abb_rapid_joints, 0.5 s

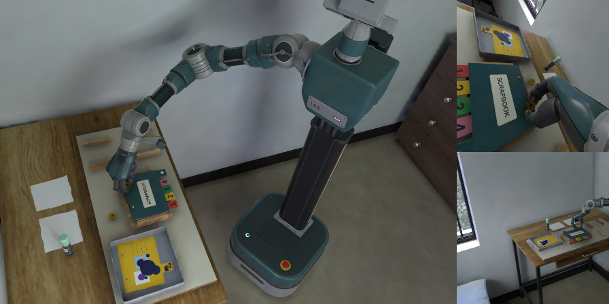R joints 23 59 -31 81 71 -45 -13, 558 -389 824, 0 0 -100, 96 29 0, 18, tips 15 29 124, 24 63 125, 6 62 125, -10 42 56, -22 42 51. Torso joints 743. Base. Camera 1039 298 2010, -54 -35 -77, -64 76 10
MoveAbsJ [22.7,59.2,-31.4,80.7,70.7,-44.5,-13.5], vmax, fine, tool0;
g_MoveTo 18.5;
Set_thumb [15.0,28.6,123.7];
Set_index [23.7,62.5,125.1];
Set_middle [5.7,61.6,124.7];
Set_ring [-9.8,42.2,55.9];
Set_little [-21.8,41.7,50.5];
Set_torso [743.1];
Set_base [0.0,0.0,0.0];

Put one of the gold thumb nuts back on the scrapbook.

MoveAbsJ [22.6,59.2,-31.4,80.8,70.5,-44.5,-13.3], vmax, fine, tool0;
g_MoveTo 25.8;
Set_thumb [14.9,25.9,123.9];
Set_index [24.0,68.0,125.3];
Set_middle [5.7,67.0,124.9];
Set_ring [-10.0,42.0,56.2];
Set_little [-21.8,40.7,51.5];
